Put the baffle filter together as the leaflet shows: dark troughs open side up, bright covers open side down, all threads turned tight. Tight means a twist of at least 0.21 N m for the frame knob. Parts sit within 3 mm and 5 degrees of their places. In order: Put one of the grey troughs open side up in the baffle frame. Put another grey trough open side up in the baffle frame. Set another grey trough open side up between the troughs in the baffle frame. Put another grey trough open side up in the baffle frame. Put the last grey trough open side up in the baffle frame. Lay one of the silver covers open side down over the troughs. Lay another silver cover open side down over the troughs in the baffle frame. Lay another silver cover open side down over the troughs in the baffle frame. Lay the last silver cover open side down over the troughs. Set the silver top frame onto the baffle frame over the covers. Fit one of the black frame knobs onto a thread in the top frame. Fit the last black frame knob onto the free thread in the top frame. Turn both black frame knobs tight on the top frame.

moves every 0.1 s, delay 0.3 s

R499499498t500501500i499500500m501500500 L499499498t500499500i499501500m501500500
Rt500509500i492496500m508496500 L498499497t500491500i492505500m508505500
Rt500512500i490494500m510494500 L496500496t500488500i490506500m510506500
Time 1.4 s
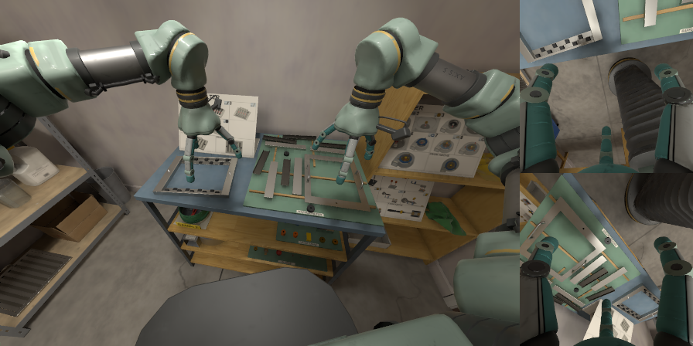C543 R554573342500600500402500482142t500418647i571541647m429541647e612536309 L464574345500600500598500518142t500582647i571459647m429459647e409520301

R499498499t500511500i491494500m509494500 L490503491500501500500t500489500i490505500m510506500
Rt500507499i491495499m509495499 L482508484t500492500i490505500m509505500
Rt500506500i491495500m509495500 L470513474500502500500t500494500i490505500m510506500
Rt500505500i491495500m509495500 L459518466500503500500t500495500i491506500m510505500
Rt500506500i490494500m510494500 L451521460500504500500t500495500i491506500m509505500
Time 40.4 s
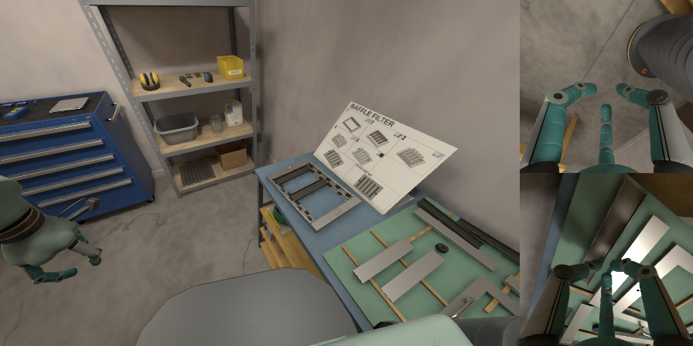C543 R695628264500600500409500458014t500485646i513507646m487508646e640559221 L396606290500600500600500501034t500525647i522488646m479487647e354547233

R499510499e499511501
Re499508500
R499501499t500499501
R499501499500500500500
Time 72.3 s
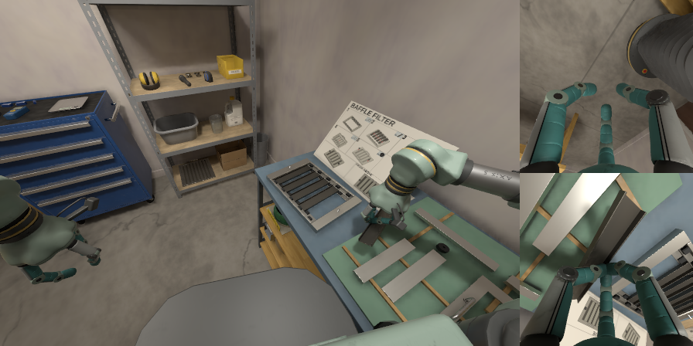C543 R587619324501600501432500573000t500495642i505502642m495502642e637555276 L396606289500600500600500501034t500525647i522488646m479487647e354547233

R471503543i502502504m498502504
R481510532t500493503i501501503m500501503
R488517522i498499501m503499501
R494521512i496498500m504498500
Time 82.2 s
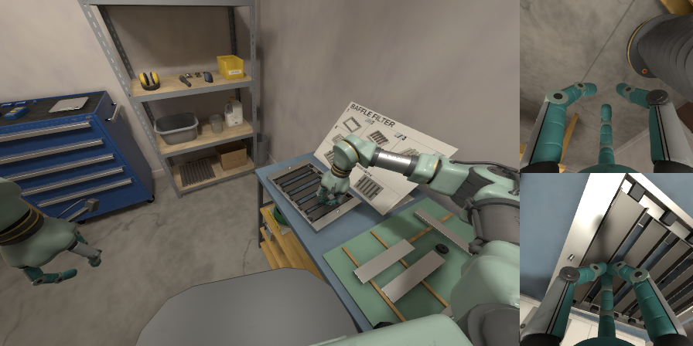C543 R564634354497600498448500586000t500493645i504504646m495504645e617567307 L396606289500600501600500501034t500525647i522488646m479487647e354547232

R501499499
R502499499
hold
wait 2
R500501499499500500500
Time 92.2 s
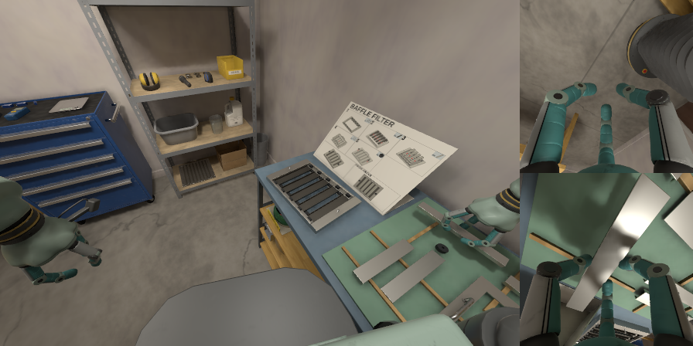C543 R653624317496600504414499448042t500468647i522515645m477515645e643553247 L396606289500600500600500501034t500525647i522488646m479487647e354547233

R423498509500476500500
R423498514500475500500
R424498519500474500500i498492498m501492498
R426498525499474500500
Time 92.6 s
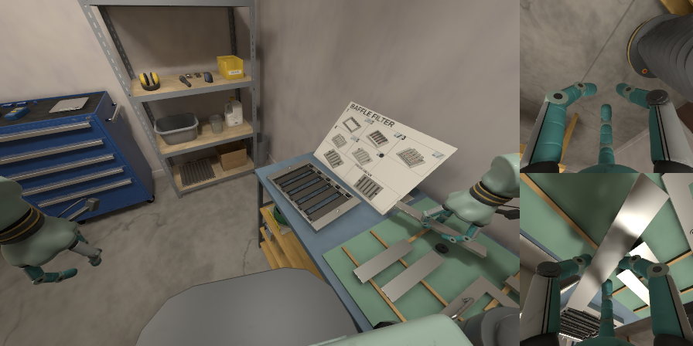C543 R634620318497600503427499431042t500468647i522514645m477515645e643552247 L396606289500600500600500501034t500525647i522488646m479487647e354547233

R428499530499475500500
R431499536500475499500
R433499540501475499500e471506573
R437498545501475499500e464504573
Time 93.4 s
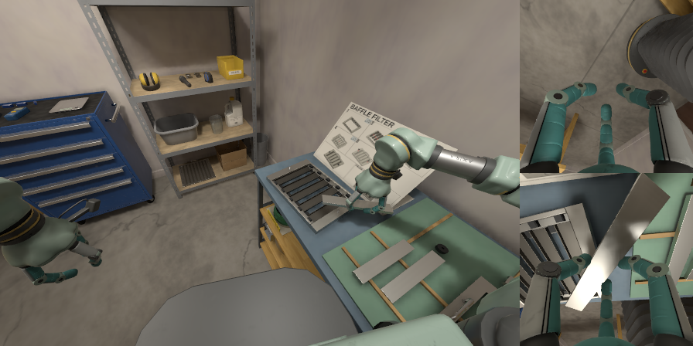C543 R580620341498600500486500401042t500467647i522514645m476514645e632557287 L396607289500600500600500501034t500525647i522488646m479487647e354547232

R454498561501475499500
R458498560501476499500
R464498557502478500500
R471500549502481500500
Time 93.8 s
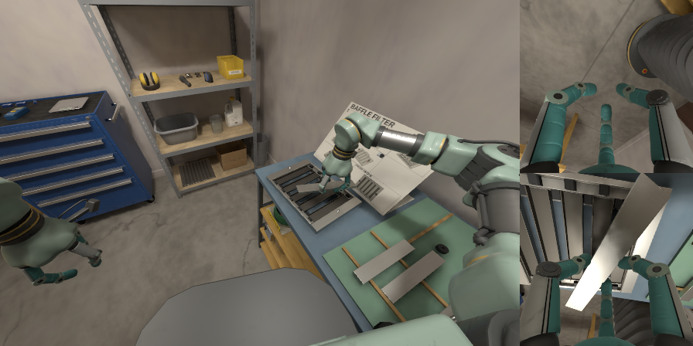C543 R562620362499600499518499402042t500467647i522514645m476514645e614556310 L397607289500600500600500501034t500525647i522488646m479487647e354547232

R478501541502484500500t500512496i499492498
R486508530501488500500
R491514520501492500500
R496518510
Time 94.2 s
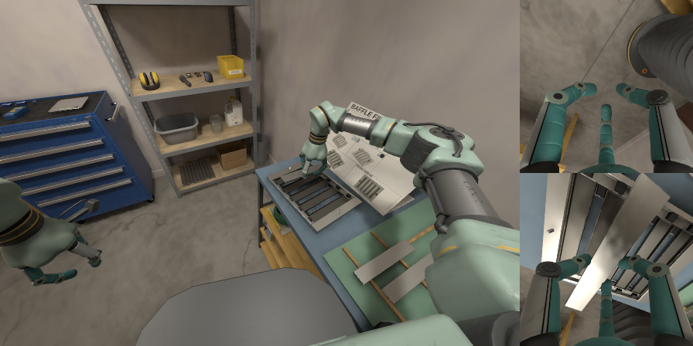C543 R549620382500600499544499410042t500467647i522514645m476514645e593555325 L397607289500600500600500501034t500525647i522488646m479487647e355547232

R499518504
R501514501
R501510499
R500507499
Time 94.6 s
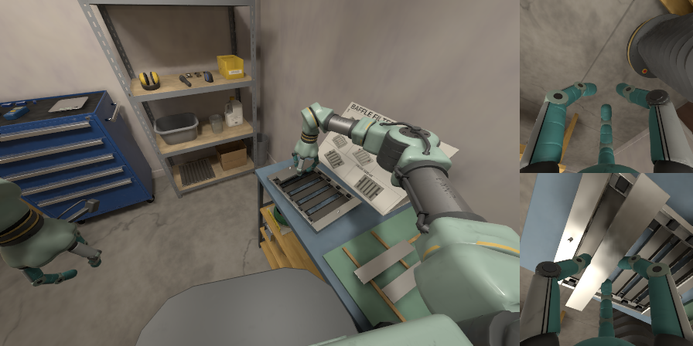C543 R545626389500600499552500415042t500467647i522514645m476514645e582557329 L397607289500600500600500501034t500525647i522488646m479487647e355547232

R500506499
R500504499
R501504499
hold
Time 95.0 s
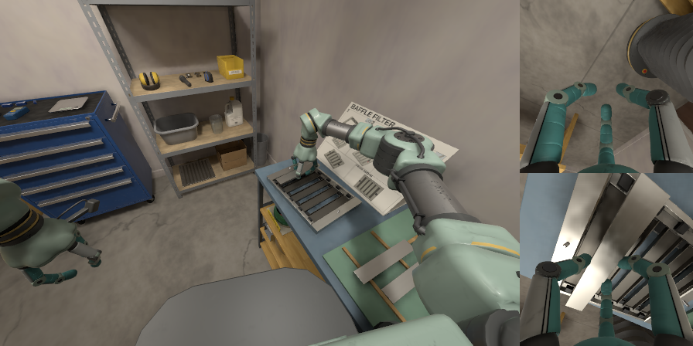C543 R545630390500600500552500414042t500467647i522514645m476514645e581560330 L397607289500600500600500501034t500525647i522488646m479487647e354547232

R501501498
R501500498
hold
hold
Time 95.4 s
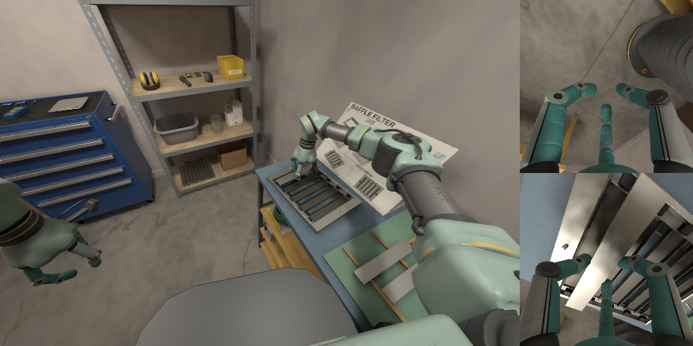C543 R545632390500600500552500414042t500467647i522514645m476514645e581561330 L397607289500600500600500501034t500525647i522488646m479487647e354547232

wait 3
R502498498
hold
hold
R501499499
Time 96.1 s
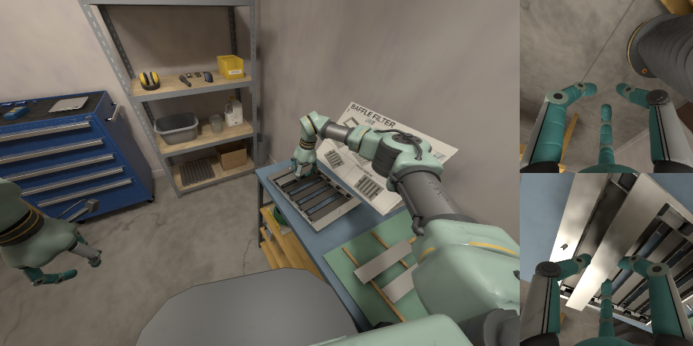C543 R545632390500600500552500414042t500467647i522514645m476514645e581562330 L397607289500600500600500501034t500525647i522488646m479487647e354547232

R501499499
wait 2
R502501498501499500500
R502505499502499500500
R503507499
R502506499502500500500
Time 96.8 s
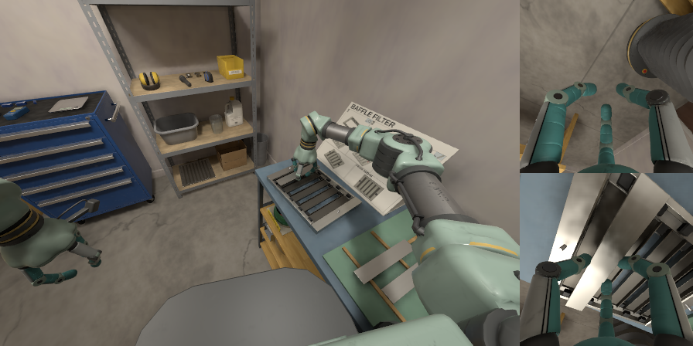C543 R546632390500600500552500414042t500467647i522514645m476514645e581562329 L397607289500600500600500501034t500525647i522488646m479487647e354547232

R500504498
R498502496
R498502497500500501500
R500504498499500502500
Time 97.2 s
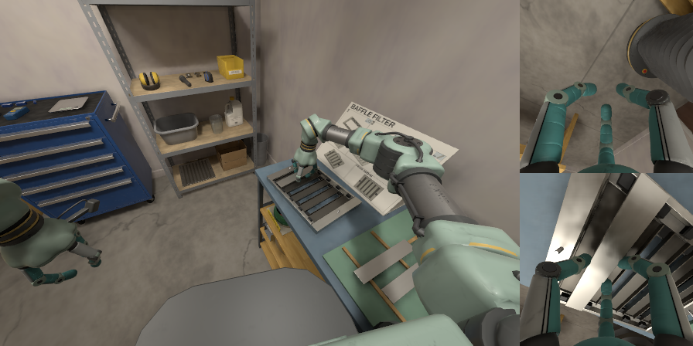C543 R546635390500600502552502415042t500467647i522514645m476514645e582563329 L397607289500600500600500501034t500525647i522488646m479487647e354547232

R501505499498500503500
R501505499
R501502499499500502500
R501500499
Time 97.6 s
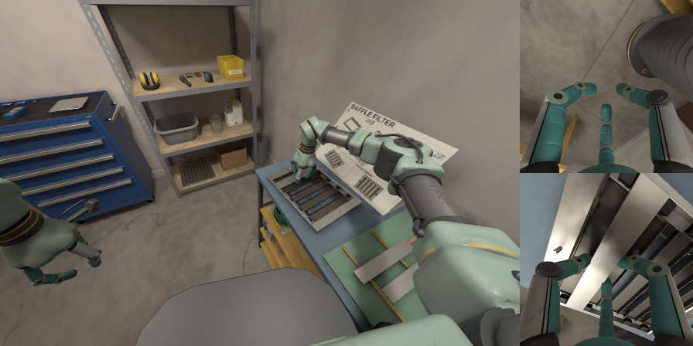C543 R546636389499600502552502415042t500467647i522514645m476514645e583564329 L397607289500600500600500501034t500525647i522488646m479487647e354547232

hold
hold
R500500499t500510497i499496499m501496499
R500500500t500503499i500498500m500498500
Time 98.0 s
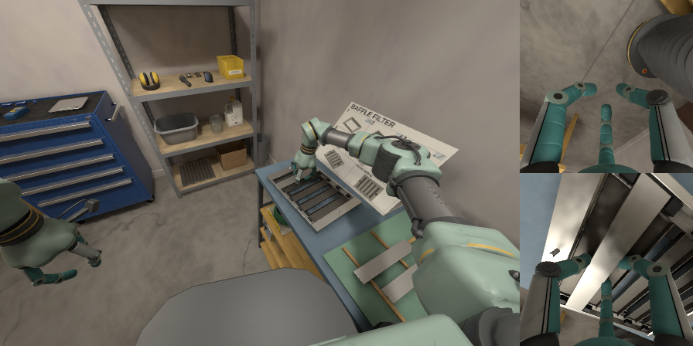C543 R546638390497600500552502415042t500467647i522514645m476514645e582565329 L397607289500600500600500501034t500525647i522488646m479487647e354547232

Rt500499500i501500500m499500500
R500500500t500498500i502500500m498500500
R499500501t500497500i504501500m497501500
R499499501t500496500i505501500m496501500
R500494500m496501500
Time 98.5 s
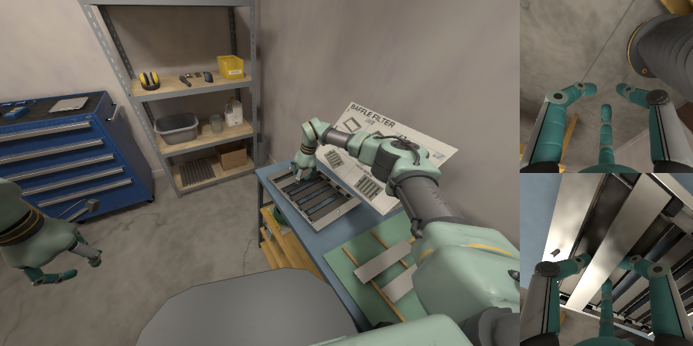C543 R546638390497600500552502415044t500466647i522515645m476515645e582565329 L397607289500600500600500501034t500525647i522488646m479487647e354547232

R501487500i504500501m496500500
R503474498t500501500i503499500
R506463495501501500500t500501500m498499500
R514459487500504500500i502499500m499500500
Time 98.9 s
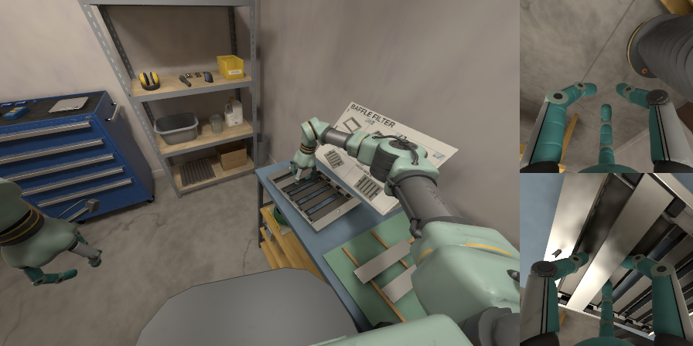C543 R545638390497600500552502415052t500462647i526518645m473517646e581565329 L397607289500600500600500501034t500525647i522488646m479487647e354547232

R523463478500508500500i503501501m499501501
R535474467499512500500i503502501m499501501
R545485458499515500500m499501501
R553494451499518500500
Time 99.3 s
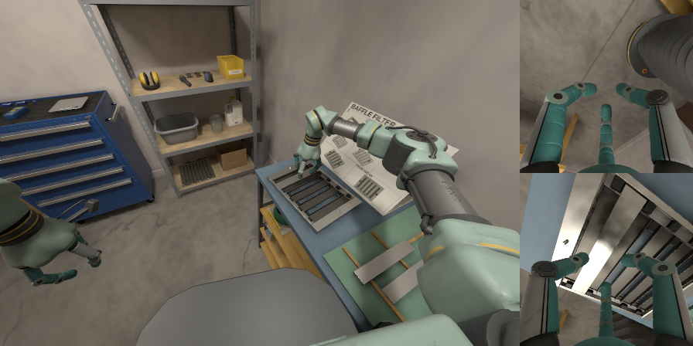C543 R548625388497600501550502413054t500463647i529516645m470517646e586559328 L397607289500600500600500501034t500525647i522488646m479487647e355547232

R556497447500519500500m499501500
R557499445500520500500
R557499445499520500500
R557499445499520501500
